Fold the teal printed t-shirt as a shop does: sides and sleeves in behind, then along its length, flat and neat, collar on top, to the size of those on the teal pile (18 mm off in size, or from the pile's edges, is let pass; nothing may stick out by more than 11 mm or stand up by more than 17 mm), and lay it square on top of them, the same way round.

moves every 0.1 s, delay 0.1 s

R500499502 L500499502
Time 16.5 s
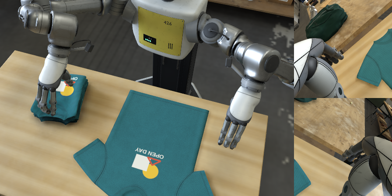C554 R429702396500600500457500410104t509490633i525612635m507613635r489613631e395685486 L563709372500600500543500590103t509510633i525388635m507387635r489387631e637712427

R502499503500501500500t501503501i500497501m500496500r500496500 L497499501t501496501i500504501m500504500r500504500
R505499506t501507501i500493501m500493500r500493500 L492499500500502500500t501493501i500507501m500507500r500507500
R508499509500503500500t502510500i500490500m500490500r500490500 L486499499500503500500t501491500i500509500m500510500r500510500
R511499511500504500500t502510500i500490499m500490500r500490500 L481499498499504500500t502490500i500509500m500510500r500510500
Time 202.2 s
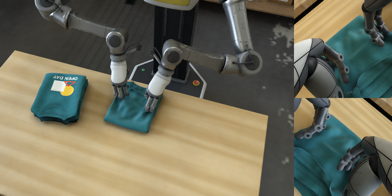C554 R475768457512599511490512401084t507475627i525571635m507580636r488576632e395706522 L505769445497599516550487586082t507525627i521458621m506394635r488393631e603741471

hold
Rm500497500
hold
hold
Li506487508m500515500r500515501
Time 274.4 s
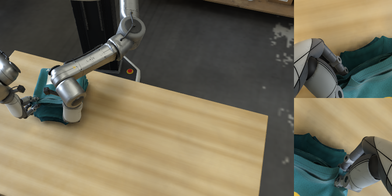C554 R386757430533559574494579439002t516538636i526554636m507557637r489546629e331690488 L421757426482559578506421561046t508515631i522454631m506450632r488443630e482704477

Rt495470500
Rt495466498
Rt496476497
Rt497480495
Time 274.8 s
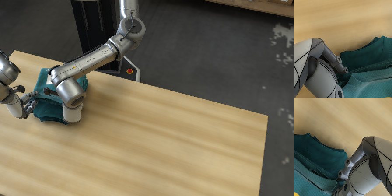C554 R386757430533559574494579439019t510501636i519532625m505540628r489546629e331690488 L421757426482559578506421561046t508515631i522454631m506450632r488443630e482704477

hold
hold
hold
Rt500499500
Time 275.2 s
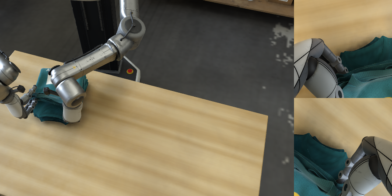C554 R386757430533559574494579439033t508486632i519532625m505540628r489546629e331690488 L421757426482559578506421561046t508515631i522454631m506450632r488443630e482704477

hold
hold
hold
hold
hold
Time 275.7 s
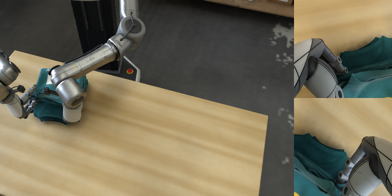C554 R386757430533559574494579439033t508486632i519532625m505540628r489546629e331690488 L421757426482559578506421561046t508515631i522454631m506450632r488443630e482704477

hold
R500499501 L500499501
R500499500499500500500 L500499499
R500498498 L500499498499500500500
R499498497498500500500 L501498497498501501500
R499499496497500500500 L501498496497500501500
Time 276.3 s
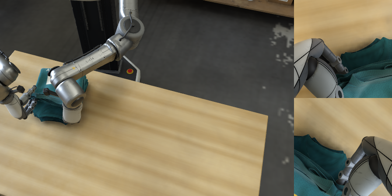C554 R385757428533560573494578438033t508486632i519532625m505540628r489546629e332690488 L421757424482560578506422562046t508515631i522454631m506450632r488443630e481704477

R498499494497501501500 L501499495497500500500
R497499493497501501500 L501499493497500500500
R497499492496500501500 L501499492496500501500
R497499492495500500500 L501499492495500501500
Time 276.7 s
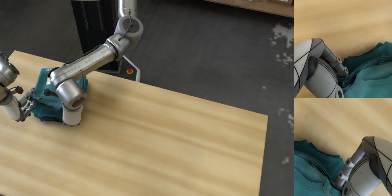C554 R384757424533564570493575434033t508486632i519531625m505540628r489546629e333689488 L421757420481564575507425566046t508515631i522454631m506450632r488443630e480703476

R497499492495500500500 L502499492495500500500
R497499492495500501500 L502499492495500500500
R497499492495500501500 L501499492495500501500
R496498492495500500500e506498499 L502499491495500501500
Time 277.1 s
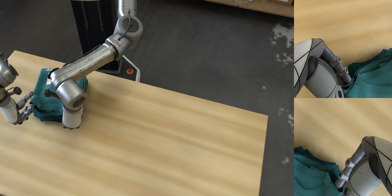C554 R383757420532569565493570429033t508486632i519531625m505540628r489546629e334689487 L422758416481569570507430571046t508515631i522454631m506450632r488443630e479702476

R496498492494500500500 L502498491494500501500
R497498493494500501500 L501498493495500500500
R498498495495500501500 L501498494496499500500
R498498496496500500500 L501499495496499501500
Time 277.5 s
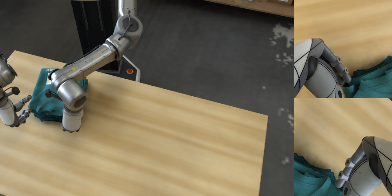C554 R382757416531574560492564424033t508486632i519531624m505540628r489546629e333688487 L423757411481573565508435576046t508515631i522454631m506450632r488443630e479702476

R498499497497500500500 L501499497496500501500
R498499498 L502499498
R499499499498500500500 L501499499498500500500
hold
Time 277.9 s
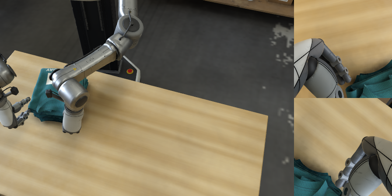C554 R381757414531576557493562422033t508486632i519531624m505540628r489546629e333688488 L423758409480576562508438578046t508515631i522454631m506450632r488443630e480702476

hold
hold
R499496501499501500500 L501496501
R498492500498501500500 L501492500498500500500
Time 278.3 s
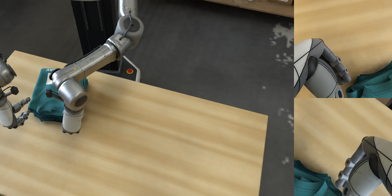C554 R381757413532576556492561421033t508486632i519531624m505540628r489546629e332688488 L423757409480576562508438578046t508515631i522454631m506450632r488443630e480702476

R497488500497500501500 L500488500497500500500
R496485500496500501500 L500485501496500501500
R496482501494500501500 L500482501494500501500e510492499
R496480503492500501500 L501480502492499500500
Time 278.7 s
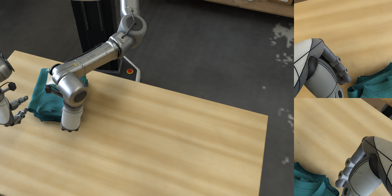C554 R379752412531580551491556418033t508486632i519531624m505540628r489546629e327684489 L423752408479580557508444582046t508515631i522454631m506450632r488443630e485700476

R497478507491500501500 L501477507491500501500
R498476512490500501500 L502476512490500502500
R500477517489500501500e473483512 L504477516489500502500
R502479520488500500500 L504479519489500501500
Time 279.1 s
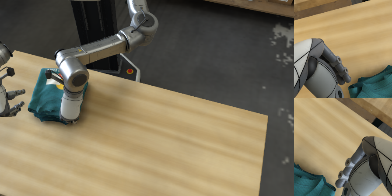C554 R378742416529588538490542410033t508486632i519531624m505540628r489546629e314677494 L424742412478588543509458590046t508515631i522454631m506450632r488443630e498699479

R502482522489500500500 L504482522489500501500
R501485524490500501500 L504485524490500502500
R501488526490500501500 L504488526491500502500
R502489528491500500500 L504489528491500501500
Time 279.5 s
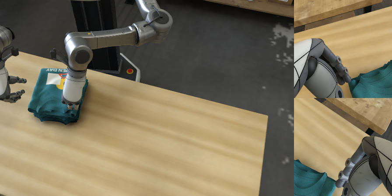C554 R379736425528593522489526404033t508486632i519531624m505540628r489546629e302673501 L425736421477593528509473596046t508515631i522454631m506450632r488443630e511700483

R502491530492500500500 L504491530492501501500
R502493530493499500500e484497513 L504492530493501501500
R502495528494499500500 L503494527494500501500
R502496524495500501500 L503496523495500501500
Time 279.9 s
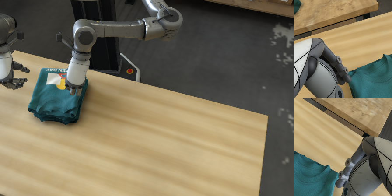C554 R380733437527596511490514402033t508486632i519531624m505540628r489546629e294671508 L427733432476596516509485599046t508515631i522454631m506450632r488443630e520702489

R502498520497500501500 L502498519497500501500
R502499516498500500500 L502499516498500500500
R501499512498500500500 L501499513498501500500
R500499510498500500500 L501499509498501500500
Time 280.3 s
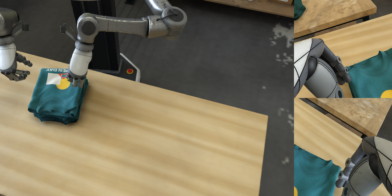C554 R380732443526596506489509401033t508486632i519531624m505540628r489546629e291672510 L427732439475596512509490599046t508515631i522454631m506450632r488443630e524704491

L501499505
hold
hold
hold
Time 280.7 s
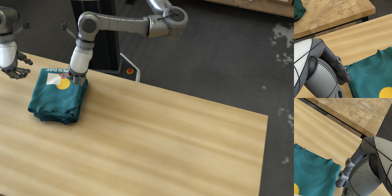C554 R380732445527596506489509401033t508486632i519531624m505540628r489546629e291673511 L428732440475596511510491599046t508515631i522454631m506450632r488443630e524704492

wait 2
Lt500501500i501495502m500499501
Lt499506498i504470507m501483505r500494502
Lt498514492i506437501m501451503r500471503
Lt498519487i506419483m501421489r500439494
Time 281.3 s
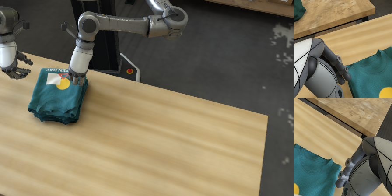C554 R380732445527596506489509401033t508486632i519531624m505540628r489546629e291673511 L428732440475596511510491599065t508518630i526434637m507439636r488439631e524704492

Lt498517487i500437475m499433479r500431482
Lt499514490i496468480r500448477
Li496489491
Li498497497m500493493r500491492
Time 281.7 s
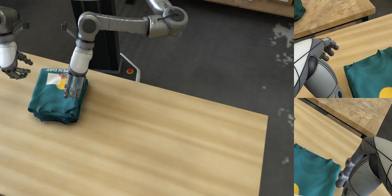C554 R380732445527596506489509401033t508486632i519531624m505540628r489546629e291673511 L428732440475596511510491599103t506538617i526360614m507363617r488363614e524704492

Lt500501498r500496496
hold
Rt500499500i502505503m500501501
Rt499493497i508532513m502517507r500507502
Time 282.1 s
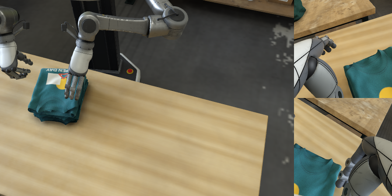C554 R380732445527596506489509401033t508486632i519531624m505540628r489546629e291673511 L428732440475596511510491599103t506539615i525358612m507358612r488357608e524704492

Rt498484491i510564512m504552509r499534506
Rt498481488i506585495m505579496r499568498
Rt498483487i499578475m500579478r500580481
Rt499490491i497546476m497550476r501560474
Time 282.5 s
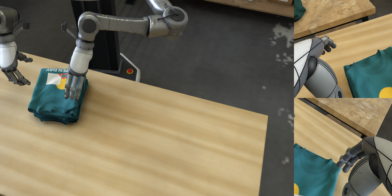C554 R380732445527596506489509401104t506468621i528611632m510608633r488599633e291673511 L428732440475596511510491599103t506539615i525358612m507358612r488356608e524704492

Ri497517486m496520485
Ri499505495m498506494r500509492
Rr500502497
R501500502t500502501i500497504m500497504r500495505 L500500502t500497502i500504504m500503504r500504504
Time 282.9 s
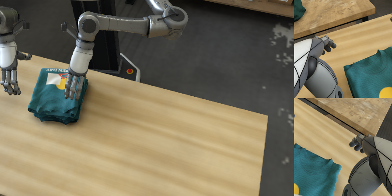C554 R380732445527596506489509401104t506461615i525642612m507642613r489643609e291673511 L428732440475596511510491599103t506539615i525358612m507358612r488356608e524704492

R501501503t500504502i500495505r500495505 L499501503t500495503i500505505m500505505r500505505
R502502504500499501500t500505503i500494505m500495505r500495505 L499502505t501494504i500505505m500505505r500505505
R502503505t501505504i500495505m500495505r500495504 L499503507500500499500i500505505m500505505r500505505
R503504506500499501500t499506504i500495503m500497501 L498504508t500499501i500501501m499500500r500505504
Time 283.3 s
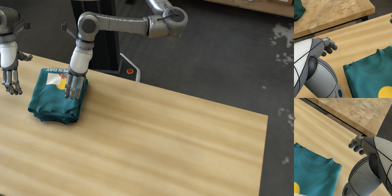C554 R381733446526596506490509401104t506466618i525636617m507637618r489637614e291673511 L427733441475596511510491599103t506533619i525363617m507363617r488362613e524705492

R504506507t500501501i500499501m500499501r500499501 L497505509500501499500t499493504i500504502m500502501r500503503
R504507508501499501500t499503502i500497502m500498501r500500501 L496507511500501498500t500499500i500502501m500502501r500501501e498502499
R505508510501499502500t500499499i500500501m500499502 L496508513500501498500t499497502i500503502m500502501e498502499
R506508511500499502500 L496508514500501498500t499493504i500505503m500502501
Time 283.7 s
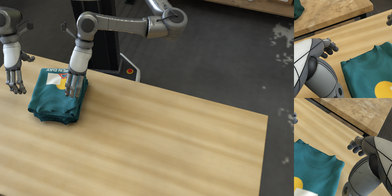C554 R382736448524597507491509401104t507469621i525633621m506634620r489635617e292675510 L426736445478597511511491599103t507530621i525367620m506365619r488365617e524706492

R506508511500498501500 L496509514t500502499i500499500m500501502
R505508510501498501500 L496509514500502499500i500498499
R505509510501499502500 L496509514500502498500m500500501
R506509511500499502500e506502495 L496509513501501498500
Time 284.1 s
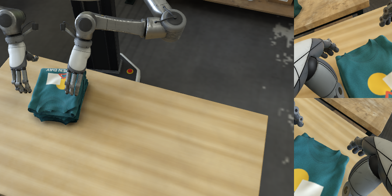C554 R384740453522597508493510401104t506468620i525633621m506634621r489635617e293677509 L424740451480597512512491599103t507531621i525367620m506366621r488366617e523709492

R506509511500499502500e506503495 L496509514501501498500
R505508510501499501500 L496508513
R504508509501499501500 L497507512500501499500
R504507508500498501500 L497506510500501498500
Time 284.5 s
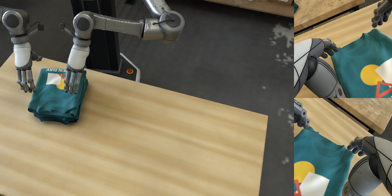C554 R386744457519598509494510401104t506468620i525633621m506634621r489635617e294679507 L423744456482598513513490599103t506531620i525367620m506366621r488366617e521711492

R504504506500499501500 L498505508
R503503505 L498504507500501499500
R502502504500499501500 L499503506
R501501503 L499501504
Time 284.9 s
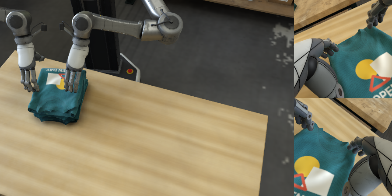C554 R388747459518598509495510401104t506468620i525633621m506634621r489635617e295680506 L422747459484598513515489598103t506531620i525367620m506366621r488366617e520713492

R500500502500500500500
hold
hold
hold
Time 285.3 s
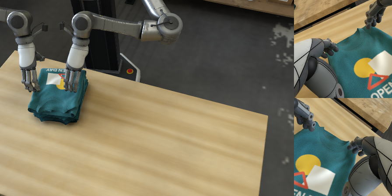C554 R388747459518598510496510401104t506468620i525633621m506634621r489635617e295680506 L422747460484598513515489598103t506531620i525367620m506366621r488366617e520713492

hold
R501500501 L500500501
R501501501 L499501500
R502502500 L498502500
R503503500500501499500 L497503500499499501500
R503504500 L497505501
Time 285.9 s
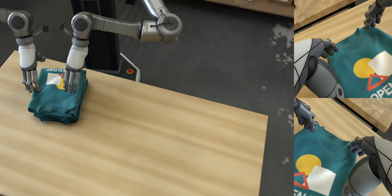C554 R389748459518598510495511401104t506468620i525633621m506634621r489635617e296682506 L421748459484598512514490598103t506531620i525367620m506366621r488366617e520714492

R503505500499501499500 L497506501500499501500
R503507500499502499500 L497506500500499502500
R503508500499502499500 L497508500499499502500
R502509501 L499509501
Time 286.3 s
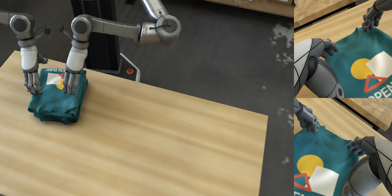C554 R390751458520598508493510401104t506468620i525633621m506634621r489635617e297685505 L419751459482598512513491599103t506532620i525367620m506366621r488365617e519717493

R500510502 L500510501
R500509501 L500509501
R500509501 L499509501
R500509501 L500509501
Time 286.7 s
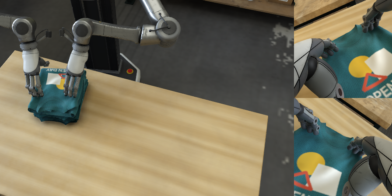C554 R390756459520598508493510401104t506468620i525633621m506634621r489635617e297689505 L419756459481598511513491599103t506532620i525367620m506366621r488365617e519720494

R500507501 L500507501
R500505501e501502499 L500505501
R500504501e501502499 L500505501
R500503501e501501499 L500504501
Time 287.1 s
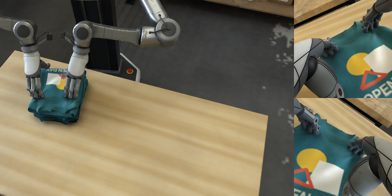C554 R390759458520598508493509401104t506468620i525633621m506634621r489635617e297690505 L419759459481598511513491599103t506532620i525367620m506366621r488365617e519722495

R500502501 L500502501
hold
R500501501r499499500
R500501501501500499500 Lr500501501
Rr499499499
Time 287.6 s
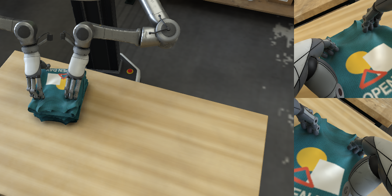C554 R390759459520598507493509401104t506468620i525633621m507634621r489634617e297690505 L419759459481598511513492599103t506532620i525367620m506366621r488365616e519722495

Rm500499500
Rt500501503i500497502m500498502r500498501 Lt500500502i500501501m500502501r500503502
R500500500t500505505i500494504m500495504r500497503 L501499501t500495505i500504504m500505504r500506505
R500499500t500505505i500495504 L501498501501499500500i500505504
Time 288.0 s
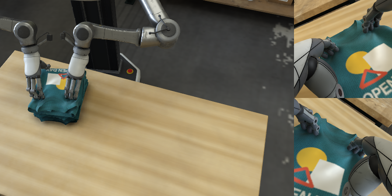C554 R390759458521598507493509401104t506470623i525630623m507633622r489633617e297691505 L419759459481598511513492599103t506530623i525368622m506367622r489367619e519722495

R500499501502500500500t500504503m500495504r500497504 L501498501502499500500t500496503i500505504m500505504r500506504
R500499501t499504503i500497501m500497501r500494505 L501498501i500505503m500506504r500505503e501494498
Rt498518507i500489504m500492502r500493505 Lt500499501
R500501502t498532510i499482506m500489503r500494504 L500499501t500499500
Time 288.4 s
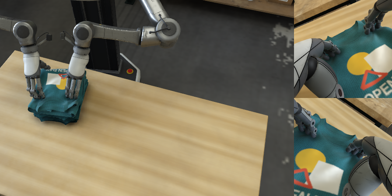C554 R390758458520598508493510401104t507479629i525624626m507629624r489629622e297690505 L420758458481598511512491599103t507526626i525374626m507371626r489372622e519721495

Rt500537506i499475510m500481509r500493504 Lt500498501
Rt499521500i500486506m500486507r500490506 Lt500498500
Rt497501497i500496503m499491505r500488507 Lt499497502i500503502m499505502r500504503
Rt497492500i500497503m499490506r500488506 Lt499484506i500510504m499509503r500507505
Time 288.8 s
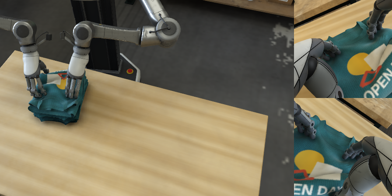C554 R390757458520598507493509401088t512509634i524607634m507619630r489621627e297689505 L420758458481598511512491599103t507523627i525375627m507372626r489373623e519721495

Rt497490500i500499502m499492505r500486504 Lt499474507i499516505m499512503
Rt498492500i500501501 L500501502t499475505i499515505m500513504r499506503
Rt498492499m500494503 Lt499486500i500510505m500511505r499508504
Rt499497500i501499500m500490503r499492501 Lt498501498i500502503m500506504r499511505
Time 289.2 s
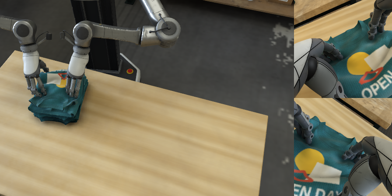C554 R390757457520598506493508401101t510496635i524608636m507618633r489613630e297689505 L420758458481598511512491599094t511497634i524391633m507382630r489378627e519721495

Rt499499500r499491501 Lt497505499i500502503m500508505r500512504
Rt499494498i500507498m499495501r499503501 Lt497508500i500500502m500507504r500511503
Rt499490496i500512495m499499499r499510499 Lt498507500i500499501m500506503
Rt499488494i500516492m499502497r499514495 Lt498506499i500498500r499506501
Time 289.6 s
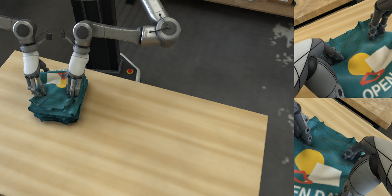C554 R390757458520598506493507401104t509490633i525614634m507620633r489613631e297689505 L420757458481598510512492599102t509506633i524391636m507383634r489387630e519720495

Rt499487494i500516489m499505495r500515492 Lt499505499r499505501
Rt499488495i500516486m499507493r500517489 Lr499505501
Ri500508493m499507494r500514490 Lt500498501i500502500m500510502r499508501
Ri500500501m499507496 Lt500498501r500509501
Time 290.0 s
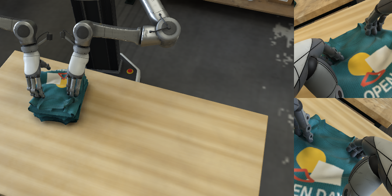C554 R390758458520598508493509401104t507475626i525632621m507626625r489633619e297690505 L420757458481598510512492599103t509510633i524391636m507383634r489388630e519721495

Ri500496504m499505498
Rr500496503
Rm499502500r500493505
Rm499501501r500493504
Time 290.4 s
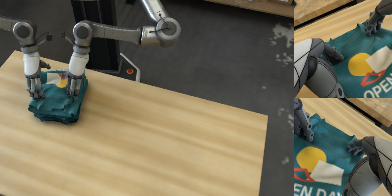C554 R390758458520598508493510401104t507474626i525628625m506629623r489632619e297690505 L420757458481598510512492599103t509508634i524392636m507385634r489393631e519720495

Ri500499501r500495503
Rm499501502
Rr500497502
Rm499501501 Lt500501500
Rm499500501 Lm499507501
Rr500498501
hold
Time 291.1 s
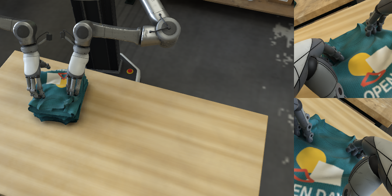C554 R390758458520598508493509401104t507474626i525628626m506628626r489628622e297690505 L420757458481598510512492599103t509509633i524392636m507385634r489393631e519720495

Lt500501500i500498500m500499502r499495501
hold
Li500498500m500500501
Rm500500501
Rr499499500
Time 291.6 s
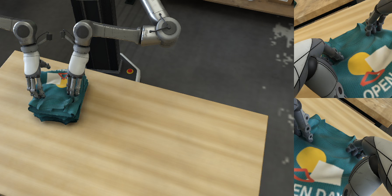C554 R390758458520598508493509401104t507474626i525628626m506629626r489628622e297690505 L420757459481598510512492599103t509510633i524390636m507382634r489389632e519721495

Rm500499501
Rm500499500
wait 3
R500501501502500500500m500499501 L500504501504501500500
R500500501503500500500r500501500 L500503501505501500500
Rm499498501 L499503501505500500500
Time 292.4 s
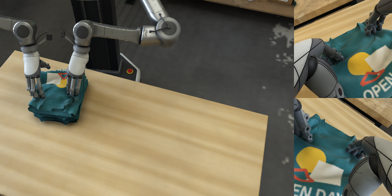C554 R390758458520598508493510401104t507474626i525628626m507629626r488628622e297689505 L420757458481598511512491599103t509510633i524390636m507382634r489389632e519720495

L499503501
hold
R500500501500500500500r500499500 L500500501500500500500
hold
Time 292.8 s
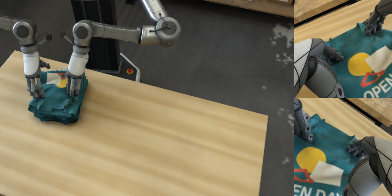C554 R390758458520598509493511401104t507474626i525628626m506628626r488628622e297689505 L420757458481598512511490599103t509510633i524390636m507382634r489389632e519720494

R500500501m500498501
L500500501
Rr500501500
hold
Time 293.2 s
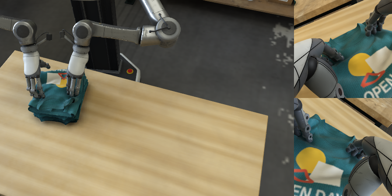C554 R390758458520598509493510401104t507474626i525627626m506628626r488628622e297689505 L420756458481598511511491599103t509510633i524390636m507382634r489389632e519720494

R500500501501500500500 L500500501502500500500
R500499500502500500500 L500499500503500500500
R500499500503500499500 L500499500504500500500
R500498500503500499500 L500498500505500500500
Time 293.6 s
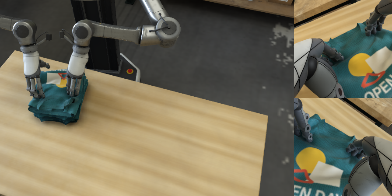C554 R390757458520597511493512401104t507474626i525627626m507628626r489628622e297688505 L420756458481597514511488599103t509510633i524390636m507382634r489389632e519719494

R500497500504500499500 L500497499507501499500
R500497500505500499500 L500497497508501499500
R500498500504500500500 L499498498507500499500
hold
